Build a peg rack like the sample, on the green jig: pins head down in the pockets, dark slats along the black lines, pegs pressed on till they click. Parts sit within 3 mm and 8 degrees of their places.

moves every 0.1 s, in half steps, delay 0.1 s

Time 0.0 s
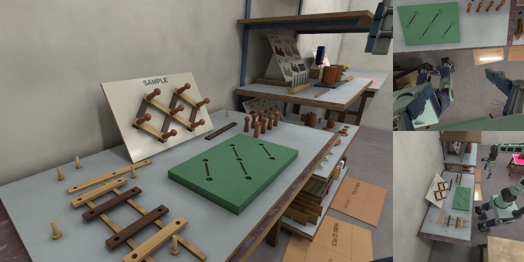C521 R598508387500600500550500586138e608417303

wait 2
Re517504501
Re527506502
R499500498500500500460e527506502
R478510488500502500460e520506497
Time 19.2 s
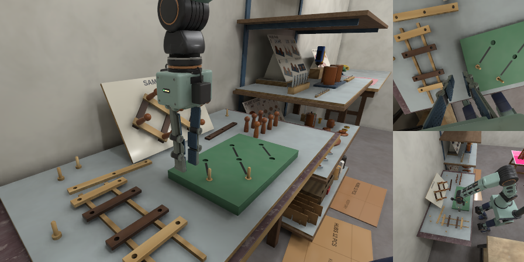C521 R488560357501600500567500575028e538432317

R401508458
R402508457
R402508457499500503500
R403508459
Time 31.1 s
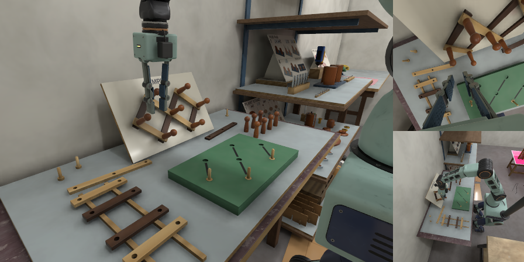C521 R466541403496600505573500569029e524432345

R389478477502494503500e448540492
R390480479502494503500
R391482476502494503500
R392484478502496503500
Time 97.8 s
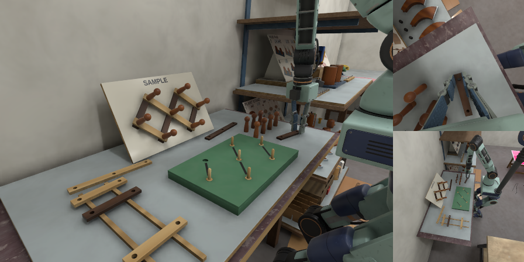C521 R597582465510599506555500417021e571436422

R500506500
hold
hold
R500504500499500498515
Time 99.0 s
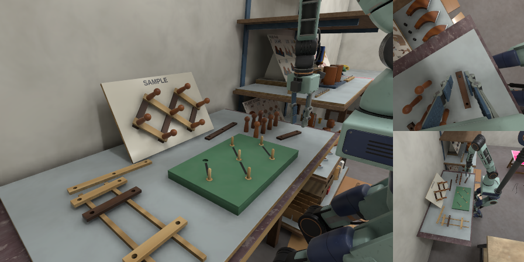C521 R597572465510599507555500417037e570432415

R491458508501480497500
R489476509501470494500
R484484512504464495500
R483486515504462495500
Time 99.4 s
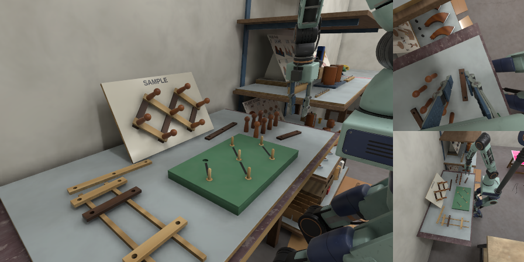C521 R595564466511599510568500427037e573427406

R483488515502462496500
R481492514503462498500
R481494514505462497500
R481494514505462497500
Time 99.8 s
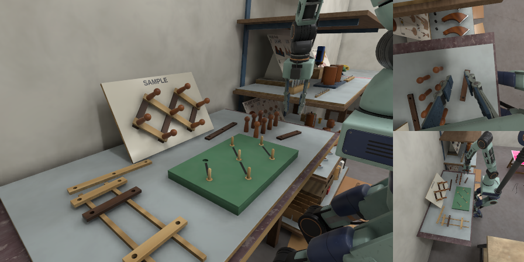C521 R591561470509598516586500449037e576425404

R480494517503462498500
R480496517504464500500
R480498517506462499500
R481498514504462500500
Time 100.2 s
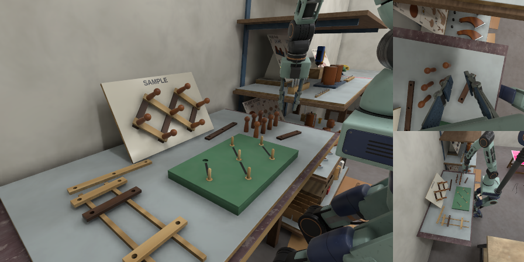C521 R587560473506597521597500475037e580424404

R481498514504462500500
R480500517504462500500
R479500516506462501500
R480500517506462501500
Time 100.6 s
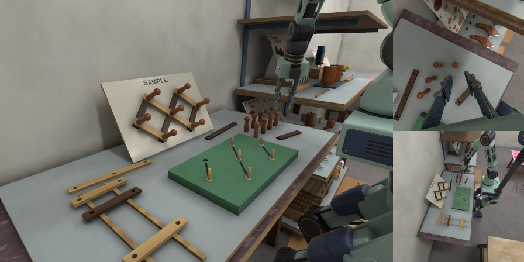C521 R583560477500597526600499504036e585423406

R481500514506462501500
R479502516504462502500
R479502516504464502500
R479500516505462504500
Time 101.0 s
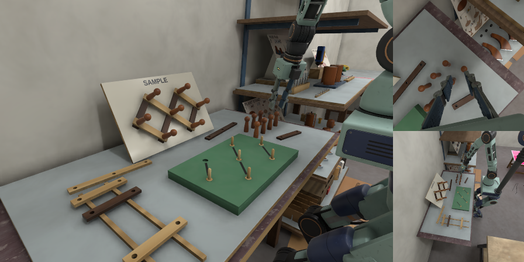C521 R579560480491596528595499532037e592422411

R478500514505462504500
R481500514505462504500
R479502516504462502500e531506528
R480500517503462505500e529508527
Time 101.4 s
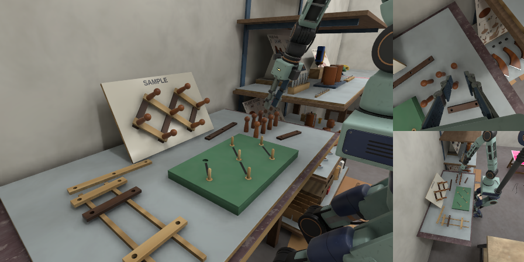C521 R574561484481594528582499557037e600422416

R476500515503462505500e532510529
R479500516503462505500
R481502514503462505500
R479502516503462505500
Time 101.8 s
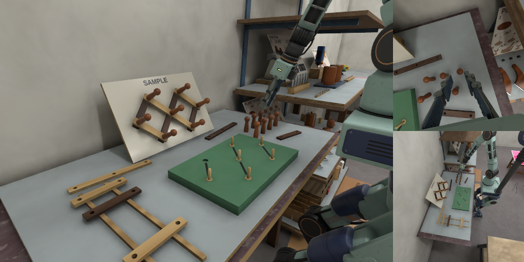C521 R570561487471593523562500578037e606424422

R479502516503462505500
R479500516503462505500
R479500516501462506500
R479502516501462506500
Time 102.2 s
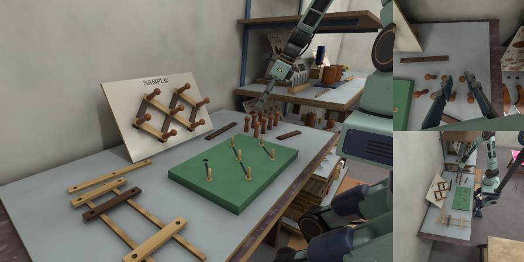C521 R565561491463591516537500593037e612428429

R481502514501462506500
R480502513501462506500
R478502514501464506500
R478504514501464506500
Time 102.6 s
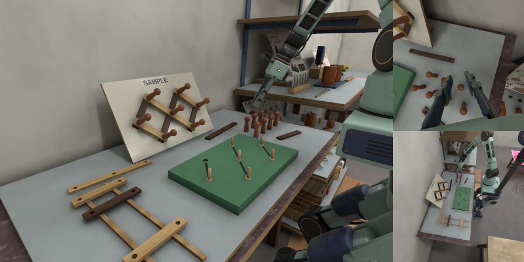C521 R561561493456590504509500600037e615433436

R481504514500462504500
R480504513499462506500
R477504512499462506500
R480506513500462507500
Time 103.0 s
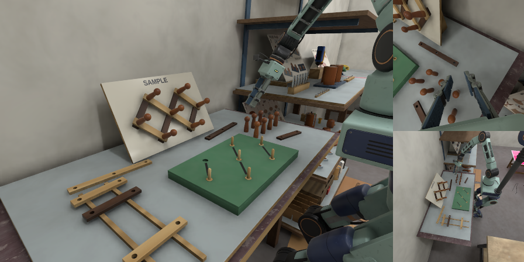C521 R556562496453588491481500598037e616440444

R479506511499462506500
R484504508498472504500
R490502504499486503500
hold
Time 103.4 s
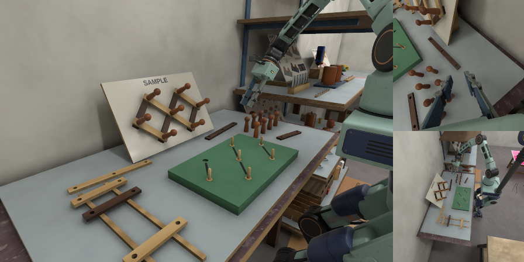C521 R553563499454586479458500591037e615448452

hold
hold
R490504504499484503500
R482508509498468504500
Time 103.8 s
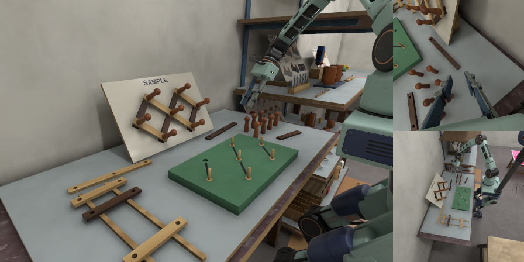C521 R553563499454586478457500590037e615449452

R478512509498462504500
R478512507498462504500
R480512503498462504500
R479516501498464504500
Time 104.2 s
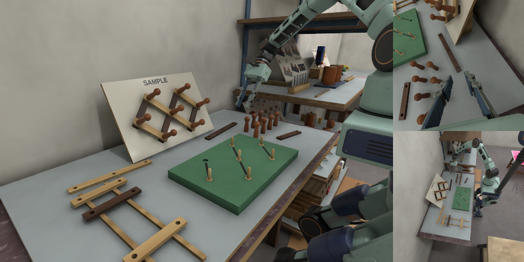C521 R548565501460584464433500575037e611459459

R479522497498472504500
R478530490497480502500
R480536484498490501500
R483538480
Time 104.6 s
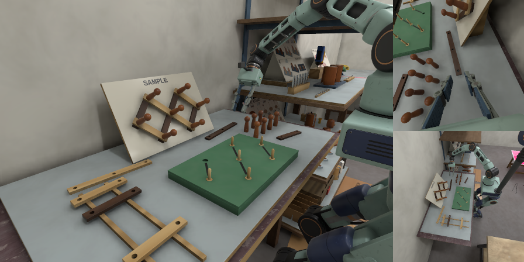C521 R544570500466582455420500560037e605470465

R488530484
R492518491
hold
R499502498
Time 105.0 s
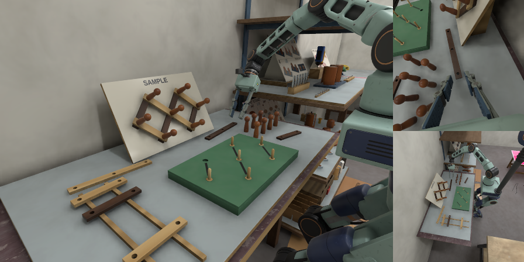C521 R541576497466582455420500560037e604472465

hold
hold
hold
R493516488
R485530476500498500500
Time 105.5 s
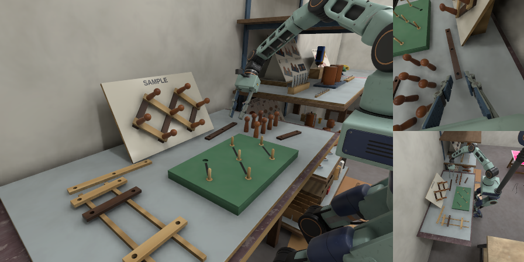C521 R541576496466582455420499560037e604472465

R486526478e487502499
R494514490
R498506497
R499504498
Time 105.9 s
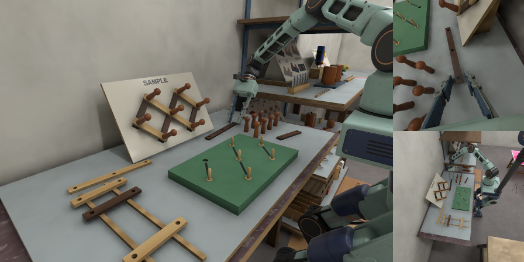C521 R539581493466582454419500559037e602473466

hold
hold
R500500500500500500463
hold
hold
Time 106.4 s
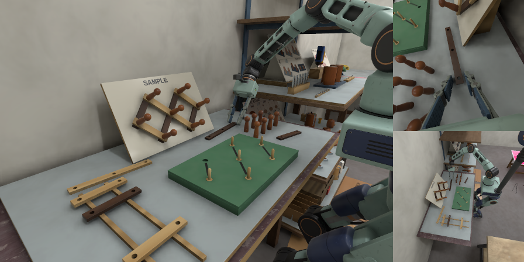C521 R539581493466582454419500559030e602473466

hold
hold
hold
R503494501
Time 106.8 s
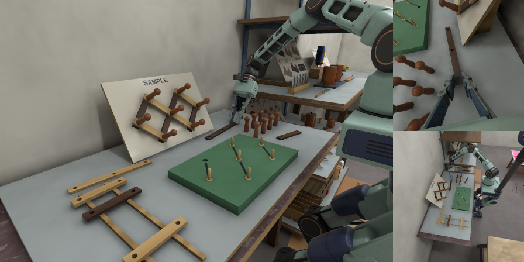C521 R539581493466582454419500559021e602473466

R506482501500504500500
R517466501500510500500
R532454499501518502500
R542446500501522502500
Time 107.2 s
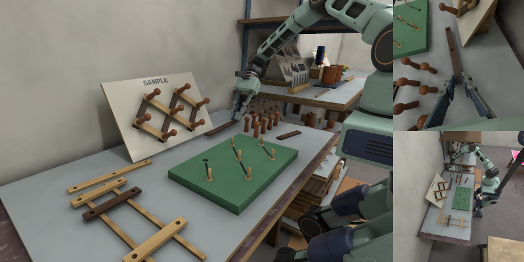C521 R541576493464583457423499563021e604469464

R544444498501524502500
R541448498500524500500
R540452496500524500500
R542464495501524502500
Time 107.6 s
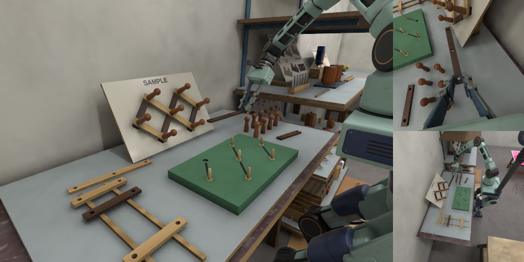C521 R550565492456583466436498577021e614455457

R542480492501526502500
R542490492500526500500
R541492491500526500500
R539492490500526500500
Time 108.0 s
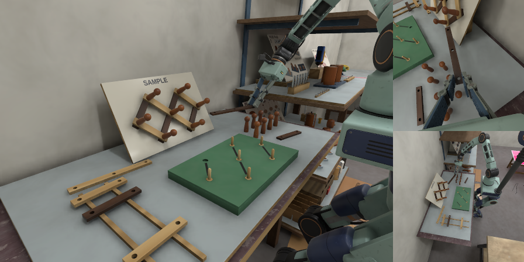C521 R559561490450583476452496588021e622446449

R535494488500526500500
R532494487500526500500
R531494485500528500500
R524494490500526500500
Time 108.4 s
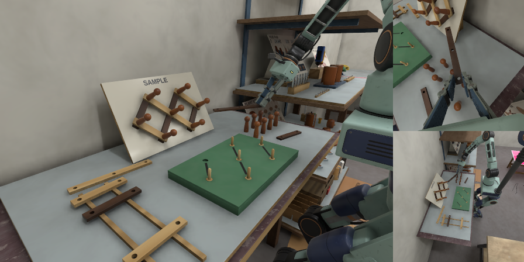C521 R567559487445583487471495596021e628439442

R514494496501522502500
R499498510501516502500
R481504531
R469508545502502499500
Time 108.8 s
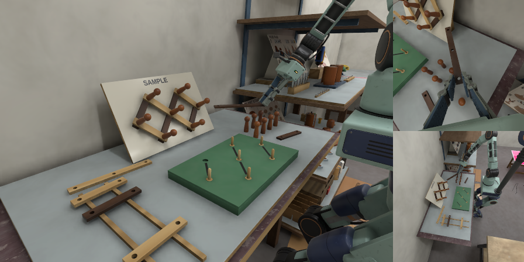C521 R568559488444582496485494599021e631436437

R465508550503502501500
R461508548504500502500
R456512546504494502500
R449518544503490501500
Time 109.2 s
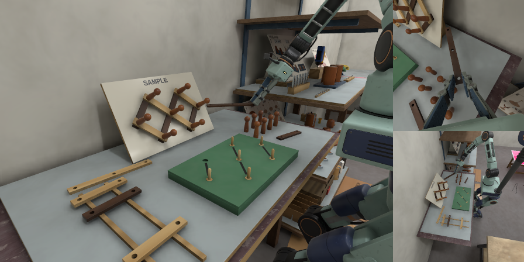C521 R560561499443582497485493599021e627441444

R443522541504486500500
R437524539503484501500
R436526540503484501500
R442522536504486502500
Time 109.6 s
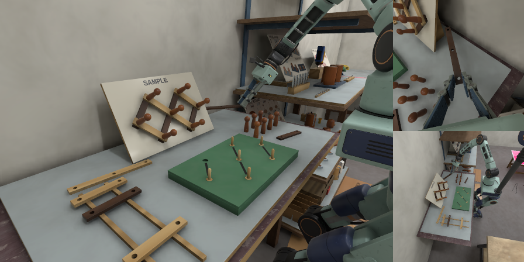C521 R548565508444582491473492596021e619450453

R455516526504488502500
R472510515
hold
R498500501
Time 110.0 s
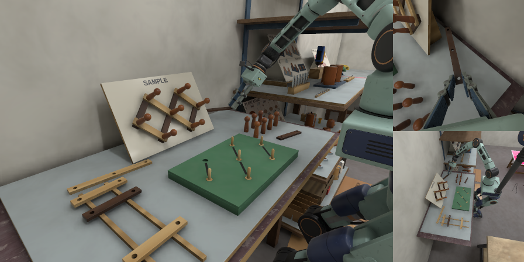C521 R539569513444582489467490594021e613459459

R500498500
R500500500500498500500
hold
R500500500
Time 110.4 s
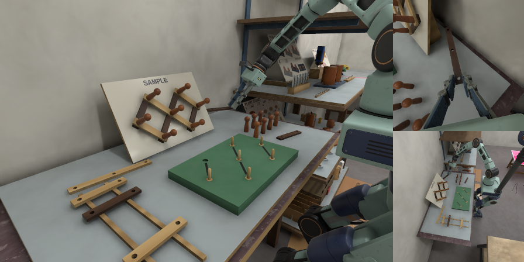C521 R540569513444582489466490594021e613459459

R495502503500498500500
R489504509500494500500
R480510517500486500500
R470516524503480501500
